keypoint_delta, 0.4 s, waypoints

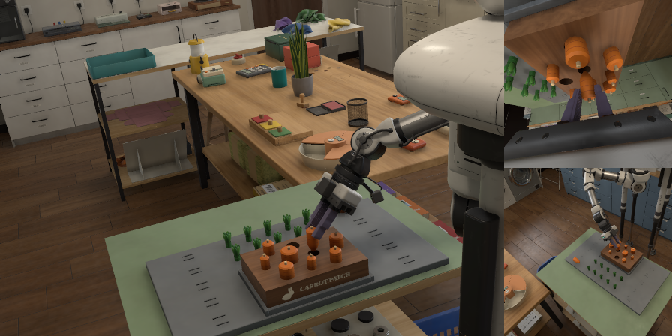R 61 653 1137, -61 76 -22, 34 -1 -94, 24. Base. Camera 784, -5 39 92, 99 12 0

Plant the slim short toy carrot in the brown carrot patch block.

R499523500504502494500502506 B500500500
